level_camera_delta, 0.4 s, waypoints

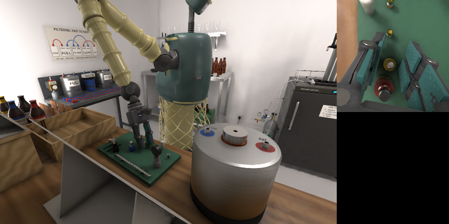R -105 374 572, 27 90 -35, -79 0 -61, 32. Camera 1219, 0 38 93, 100 1 0

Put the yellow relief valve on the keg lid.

R500500500500500500473
